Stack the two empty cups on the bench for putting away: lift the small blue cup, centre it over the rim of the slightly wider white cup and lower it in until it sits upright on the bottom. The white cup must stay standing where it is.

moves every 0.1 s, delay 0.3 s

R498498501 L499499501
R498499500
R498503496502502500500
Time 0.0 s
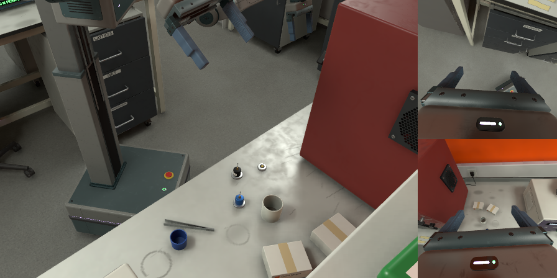C545 R511582386559560446432500427110e393539388 L593674568520593468431490428110e501662598

R498510489505505500500
R498519480508510500500
R496530472512514500500
R493541465515518501500
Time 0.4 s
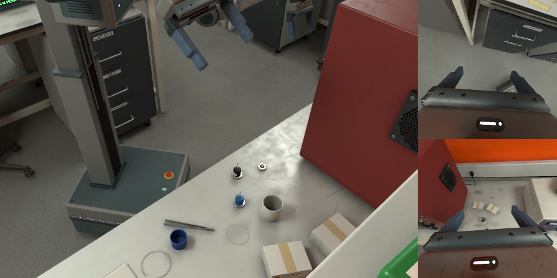C545 R511582385558561446431501427110e393540388 L593674568520593468431490428110e501662598

R489554461518520502500
R485565460520523503500
R480576462522525505500
R474583467523527507500
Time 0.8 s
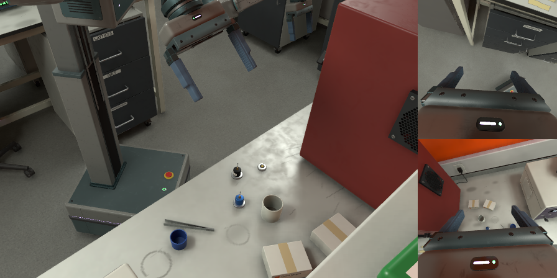C545 R510594375548569447420511441110e395550383 L593674568520593468431490428110e501662598

R469588474522527509500e504567493
R465588482521525510500e502568497 Le501499498
R463585490520523511500
R463578497518521511500
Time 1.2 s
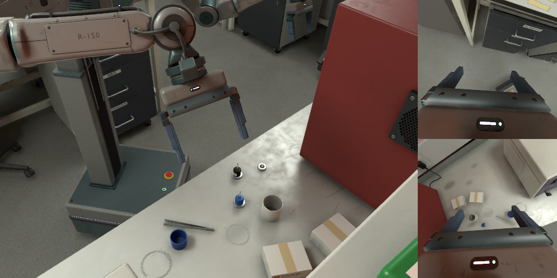C545 R504621361529585456406517472110e397573377 L593674568520593468431490428110e501662598

R466567502515518510500
R472552505512514508500
R479535506508509506500
R487519505505505504500
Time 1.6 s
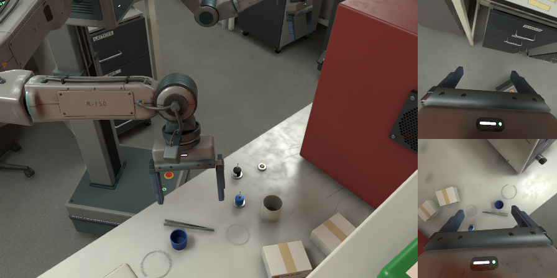C545 R492651357507596473400508503110e398594377 L593674568520593468431490428110e501662598

hold
hold
hold
hold
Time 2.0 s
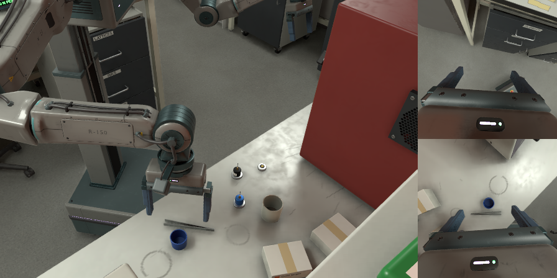C545 R486664358497598483401500514110e397605379 L593674568520593468431490428110e501662598

hold
R498497501
R497496502
hold
R497496503
hold
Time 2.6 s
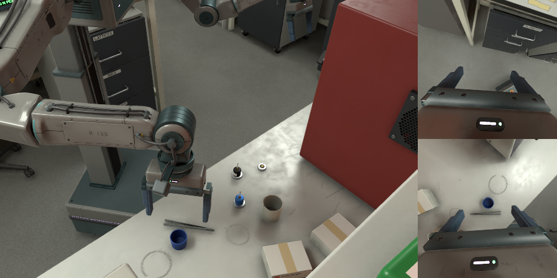C545 R486664358497599483401500514110e397606379 L593674568520593468431490428110e501662598

hold
R498498501
R498499501500500499460
R498501501500500499460
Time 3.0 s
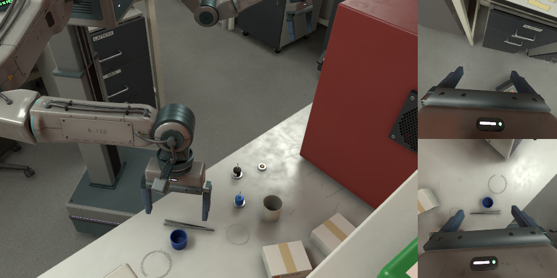C545 R486664359497599483401499514110e397604378 L593674568520593468431490428110e501662598

R498503501499500499460
R498509501
R498514501500500500460
R498519501500500500460
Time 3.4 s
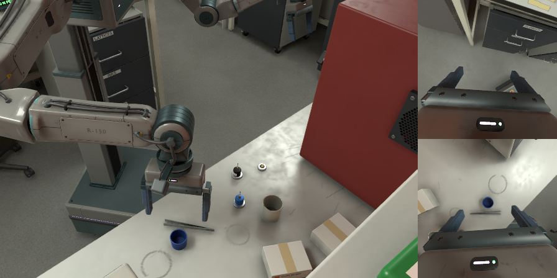C545 R486664359498599483401500514110e397603378 L593674568520593468431490428110e501662598

R498520501500500500460
R498519501500500500460
R498515501
R498510501
